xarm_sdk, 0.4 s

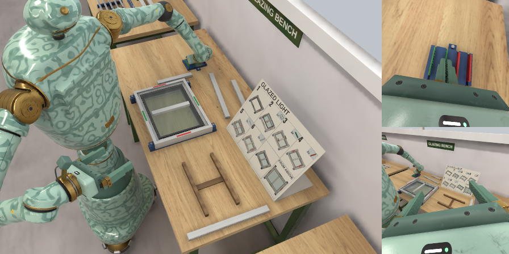R 407 -284 1311, 30 94 -18, 93 -24 29, 110. L 215 686 893, -50 49 -71, 70 71 0, 3. Base. Camera 795 -643 2017, -26 59 -76, 91 41 0
right.set_servo_cartesian([407.4, -283.9, 1310.8, 122.3, -70.2, 131.5])
right.set_gripper_position(850)
left.set_servo_cartesian([215.1, 686.1, 893.4, -179.7, -44.7, 135.1])
left.set_gripper_position(22)
base.move(0.0, 0.0, 0.0)

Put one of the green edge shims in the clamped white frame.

right.set_servo_cartesian([407.4, -283.7, 1310.7, 122.3, -70.2, 131.5])
left.set_servo_cartesian([215.4, 686.1, 900.0, -179.7, -44.7, 135.1])
left.set_gripper_position(0)
base.move(0.0, 0.2, 0.0)
